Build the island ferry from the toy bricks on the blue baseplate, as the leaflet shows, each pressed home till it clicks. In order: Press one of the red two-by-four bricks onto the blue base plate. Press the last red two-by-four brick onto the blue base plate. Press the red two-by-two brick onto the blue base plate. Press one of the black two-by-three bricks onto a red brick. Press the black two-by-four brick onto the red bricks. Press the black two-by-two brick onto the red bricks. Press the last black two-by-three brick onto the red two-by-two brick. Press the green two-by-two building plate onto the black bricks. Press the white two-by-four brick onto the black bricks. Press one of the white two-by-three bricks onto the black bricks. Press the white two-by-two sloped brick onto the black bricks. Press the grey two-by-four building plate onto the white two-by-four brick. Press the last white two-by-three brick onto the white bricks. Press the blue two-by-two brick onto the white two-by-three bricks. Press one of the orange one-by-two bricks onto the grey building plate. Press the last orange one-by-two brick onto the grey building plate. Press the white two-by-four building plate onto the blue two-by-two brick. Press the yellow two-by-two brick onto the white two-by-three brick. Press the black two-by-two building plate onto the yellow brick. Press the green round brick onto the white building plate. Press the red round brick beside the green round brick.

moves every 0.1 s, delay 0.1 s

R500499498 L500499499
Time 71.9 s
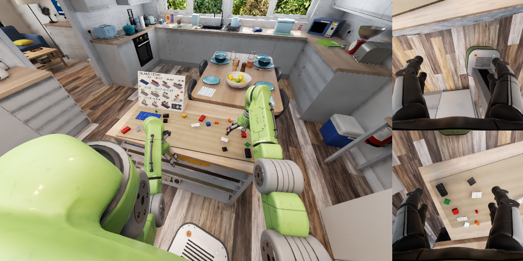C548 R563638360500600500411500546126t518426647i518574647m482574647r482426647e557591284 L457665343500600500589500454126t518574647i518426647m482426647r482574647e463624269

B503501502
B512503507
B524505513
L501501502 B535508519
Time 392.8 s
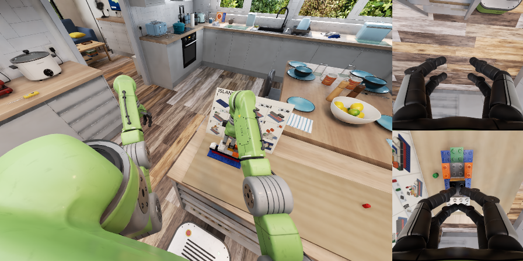C548 R544637348500600500457500410007t519491647i518513647m482507646r482495645e548596274 L428635372500600500458500409043t518530646i518471646m482470646r482530647e451598303

R500503498t500511495i500484493m500487494r500513494
R500506498t500512494i500482492m500485493r500514493
R500509498t500514494i500480491m500483492r500516492
R500512498t500514493i500479490m500483491r500517491
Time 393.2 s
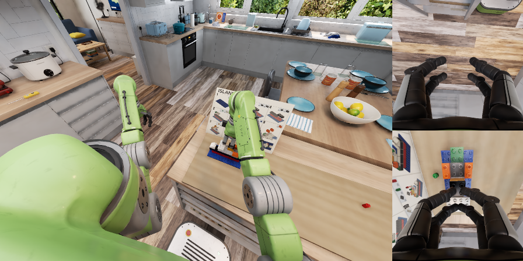C548 R544637348500600500457500410007t518491647i518513647m482506646r482495645e548596274 L428635373500600500458500409043t518530646i518471646m482470646r482530647e451598303

R500512498m500483491
hold
hold
hold
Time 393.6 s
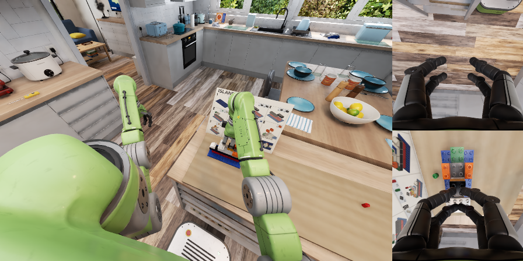C548 R544638349501600501457501410007t519491646i518513646m482506646r482495645e548597275 L428635373500600500458500409043t518530646i518471646m482470646r482530647e451598304

R500508498
R500504498i500479491r500516491
R500502498t500507496i500487494m500492495r500508495
R500500498t500493500i500501499m500507500r500491500
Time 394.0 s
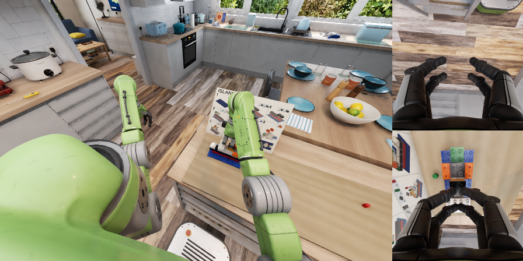C548 R544638348501600500457500409007t519491646i518514646m482506645r482495645e548596274 L428635373500600500457500409043t518530646i518471646m482470646r482530647e451598303

Rt500484501i500511500m500518501r500480502
Rt500483501i500514501m500519502r500480502
Rt500488501
R501499498t500496500m500506500
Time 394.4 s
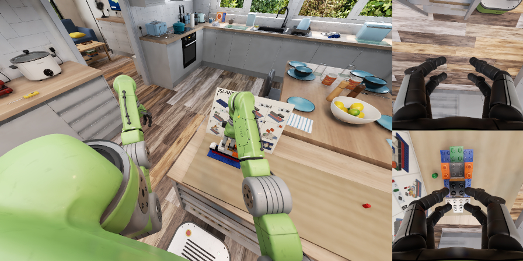C548 R544638348500600500457500409032t519475647i518523647m482522647r482477647e548597274 L428635372500600500458500409043t518530646i518471646m482470646r482530647e451598303

Ri500501500
Rt500501500
hold
hold
R500497499500501500500
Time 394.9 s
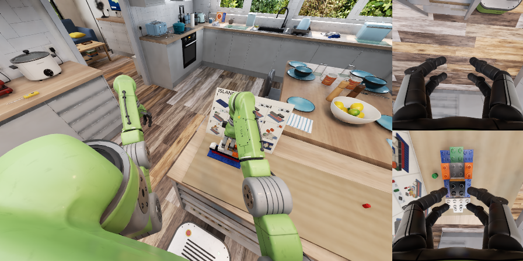C548 R544638348500600500457500410036t519474647i518526647m482526646r482474647e548597273 L428635372500600500458500409043t518530646i518471646m482470646r482530647e451598303

R501494500500502500500
R503491502500505500500
R506490506500509500500
R510490511500514500500
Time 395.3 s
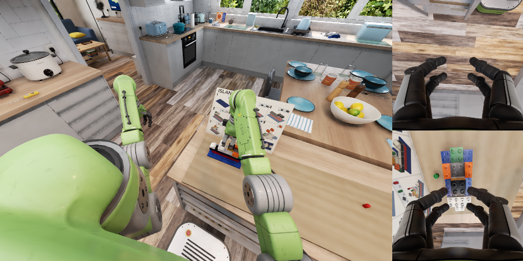C548 R545635349500600500451500413036t519474647i518526647m482526646r482474647e549595275 L428635372500600500458500409043t518530646i518471646m482470646r482530647e451598303

R513492515501519500500
R515497519501525500500
R517504522500528500500t500503500i500497500m500497500r500503500
R517512522500528500500i500496499r500503499
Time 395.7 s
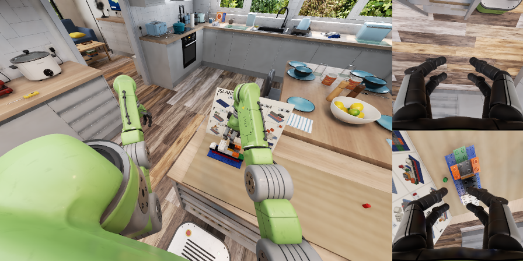C548 R551634357500600499426499433035t519475647i518526647m482525646r482474647e551593283 L428635372500600500458500409043t518530646i518471646m482470646r482530647e451598303

R516520520501526500500t500507498i500490497m500490497r500510497
R513527515501521500500t500501500i500499500m500499500r500501500
R510531511502516500500t500505499i500494499m500494499r500506499
R507531507502511500500t500499501i500502502m500502502r500498502
